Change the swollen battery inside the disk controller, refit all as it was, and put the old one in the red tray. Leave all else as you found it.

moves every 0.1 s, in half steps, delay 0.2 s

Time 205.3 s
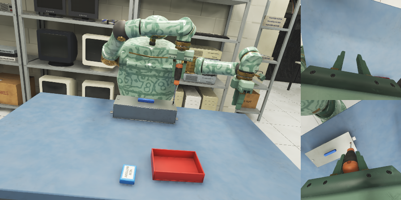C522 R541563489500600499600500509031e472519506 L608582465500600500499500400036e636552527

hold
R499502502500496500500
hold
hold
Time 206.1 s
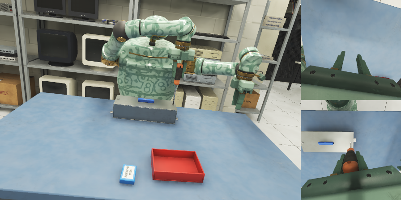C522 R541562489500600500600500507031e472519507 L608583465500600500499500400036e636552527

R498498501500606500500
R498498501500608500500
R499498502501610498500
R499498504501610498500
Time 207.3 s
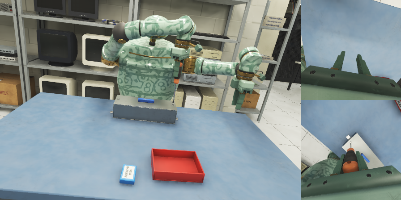C522 R541561489500600500426500433031e472521505 L608582465500600500499500400036e636552527

R499500502502610501500
R501498502500608500500
R501498502500608500500e504514493
R502498501500608500500
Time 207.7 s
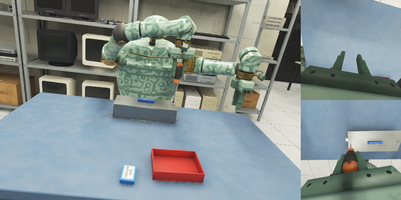C522 R541561490500600500400500500031e472522504 L608582465500600500499500400036e636552527

R502500501500610500500
R500500500500610500500
R500498500501610498500
R500500500502602499500
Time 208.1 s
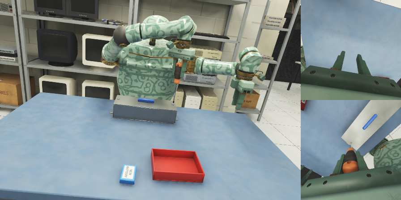C522 R541562489500600500441500581031e473525503 L608582465500600500499500400036e636552527

R499506502502564501500
R499510502500514500500
R499508502500456500500
R499502504500412500500
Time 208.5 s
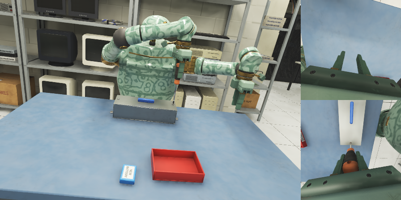C522 R541563489500600500474500597031e473527502 L608582465500600500499500400036e636552527

R499502504500394500500
R499502502500390500500
R499502502500390500500e499496502
R499502502500390500500
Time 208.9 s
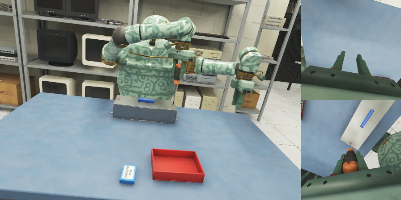C522 R541563489500600500416500554031e472525503 L608582465500600500499500400036e636552527

R499502502500390500500
R499502502500390500500
R499502502500390500500
R499502502500388500500
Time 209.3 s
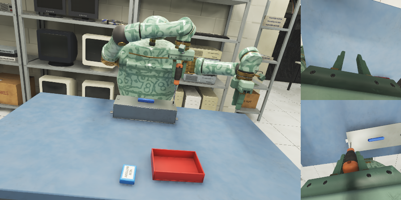C522 R541563489500600500403500474031e472523504 L608582465500600500499500400036e636552527

R498502501500388500500
R498502501500390500500
R500502500502390501500
R500502500502390501500e502502499
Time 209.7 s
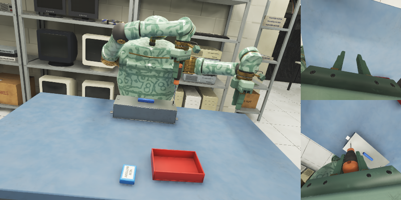C522 R541563489500600499455500411031e471521505 L608582465500600500499500400036e636552527

R499502502500390500500
R499502502500390500500
R500502500502390501500
R502502501501390502500
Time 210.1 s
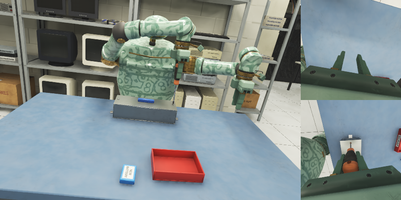C522 R541563489500600499536499407031e471520505 L608582465500600500499500400036e636552527

R502502501499390502500
R499502502500388500500
R499502502500388500500
R500502500500398500500
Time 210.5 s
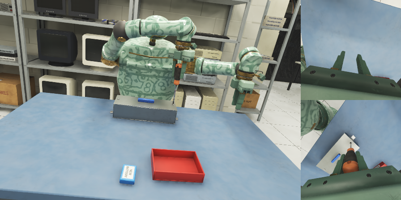C522 R541563489500600499593500464031e471519506 L608582465500600500499500400036e636552527

R502502501502436501500
hold
R499502502500496500500
hold
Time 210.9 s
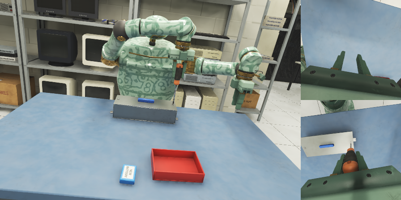C522 R541563489500600500599500512031e472519507 L608582465500600500499500400036e636552527

hold
R499494502502516501500
R499488502502538501500
R499490502500568500500
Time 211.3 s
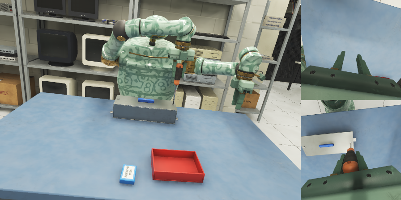C522 R541562489500600500600500508031e472518507 L608583465500600500499500400036e636552527

R498496501500594500500e499506496
R498498501500606500500
R498498501500610500500
R499498504500610500500
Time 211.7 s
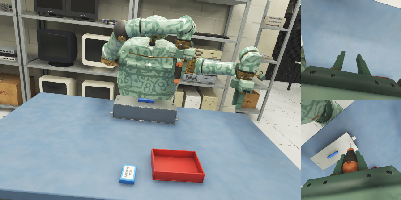C522 R541561489500600500584501446031e472519507 L608583465500600500499500400036e636552527

R499498504501610498500
R499498502501608498500
R498498501500608500500
R499500504500608500500e498510493
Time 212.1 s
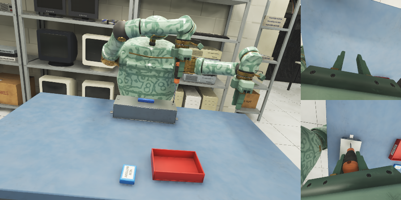C522 R541561489500600500516500401031e472519506 L608582465500600500499500400036e636552527

R501500504500610500500
R499498502500610500500
R499498502500610500500
R501498502500608500500
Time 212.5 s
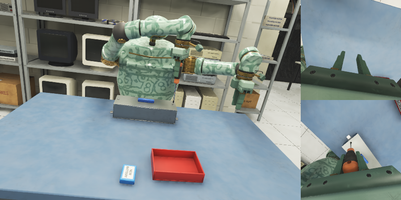C522 R541561489500600500438500422031e472521505 L608582465500600500499500400036e636552527

R501498502501608498500
R501500502501610498500
R499500502502610501500e504514493
R501498502502610501500
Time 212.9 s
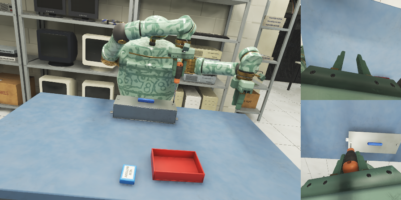C522 R541561490500600500400500504031e472522505 L608582465500600500499500400036e636552527

R502498501500608500500
R502498501500608500500
R500500500500610500500
R500500500500610500500
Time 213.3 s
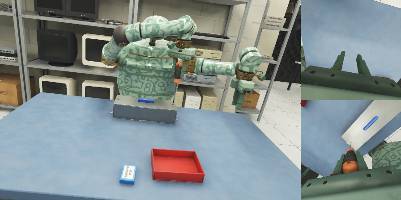C522 R541561489500600500428500570031e473524504 L608582465500600500499500400036e636552527

R500500500501602498500
R500504500501562498500
R499510502500514500500
R499508502500458500500
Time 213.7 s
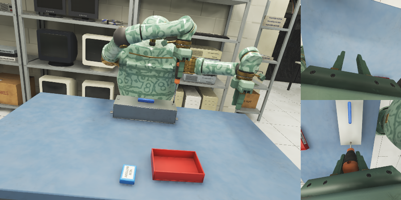C522 R542562489500600500489500599031e473526503 L608582465500600500499500400036e636552527

R499504502500412500500
R499502504500394500500e496496501
R499502504500390500500
R499502504500390500500
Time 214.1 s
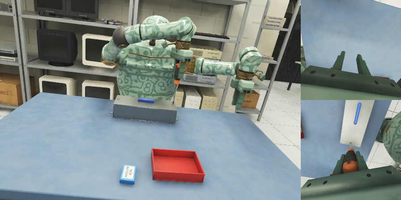C522 R541563489500600500440500580031e472526503 L608582465500600500499500400036e636552527

R499502504500390500500
R499502502500388500500
R499502502500388500500
R499502502500390500500
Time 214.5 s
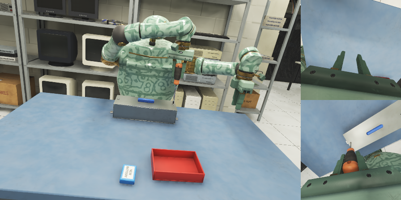C522 R541563489500600500400500509031e472523504 L608582465500600500499500400036e636552527

R499502502500390500500
R498502501500390500500e501500498
R498502501500390500500
R498502499500388500500
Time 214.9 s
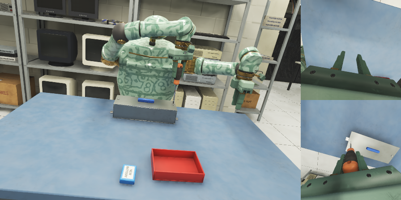C522 R541563489500600500434500425031e471522505 L608582465500600500499500400036e636552527

R500502500499388502500
R500502500499390502500
R500502500500390500500
R500502500500390500500
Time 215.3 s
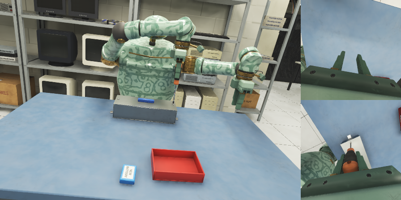C522 R541563489500600500512500401031e471520506 L608582465500600500499500400036e636552527

R500502500500390500500
R500502500499390502500
R502502501499388502500
R502502501500390500500
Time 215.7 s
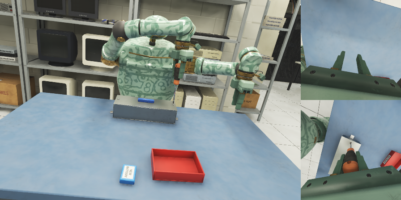C522 R541563489500600499582500442031e471519506 L608582465500600500499500400036e636552527

R502502501500398500500
R500502500500436500500
R499502502500476500500
hold
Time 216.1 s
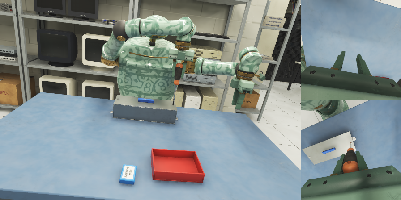C522 R541563489500600500600500496031e472518507 L608582465500600500499500400036e636552527

hold
R495480503500504500500
R489460503500508500500
R472462502500518500500e480486502
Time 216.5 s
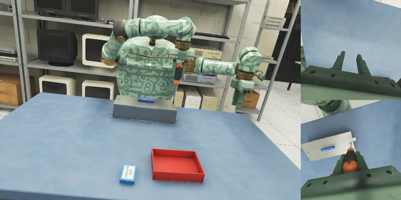C522 R541561489500600500600500497031e471518507 L608583465500600500499500400036e636552527

R458478502500530500500
R452492500500536500500
R451496502500536500500
R451498502502536501500
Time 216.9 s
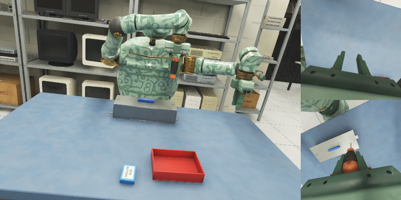C522 R533556489500600499597499478031e464515507 L608582465500600500499500400036e636552527

R452500500502536501500
R452500500500536500500
R451498502500536500500
R451498502502536501500
